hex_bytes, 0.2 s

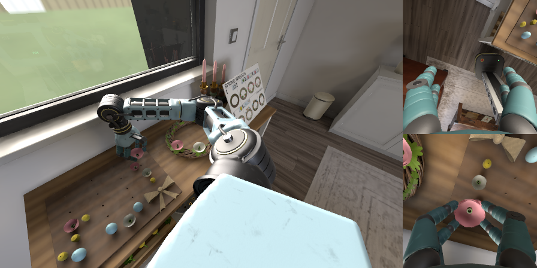R -273 466 352, -1 100 0, -39 0 -92, 37, tips 19 -27 130, 19 26 131, -19 26 131, -19 -27 130. L -389 299 -248, 0 100 0, 39 0 92, 112, tips 19 66 131, 19 -66 131, -19 -66 131, -19 66 131. Base. Head -67 45. Camera 582, 0 71 70, 100 0 0

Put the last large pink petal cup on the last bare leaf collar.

90F5D38048037FC7E6CD98008008008008008008008008008008008008008047FF800800800000800800800800800800800800800800800800800800800800800
